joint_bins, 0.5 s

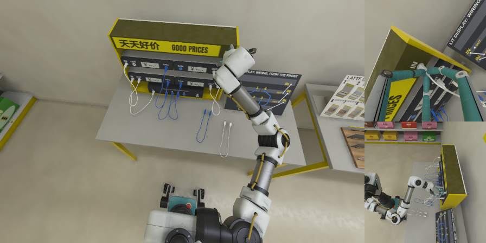R joints 97 26 -55 95 44 -96 -130, 811 -135 425, 80 0 -61, -61 0 -80, 4, tips 0 -5 196, 8 6 199, -7 7 199. Torso joints 255. Base. Camera 144 2 959, 45 7 -89, 14 -99 0

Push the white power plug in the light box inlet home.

128 130 129 134 129 125 130 47 128 108 132 152 142 134 103 142 135 128 128 128 128
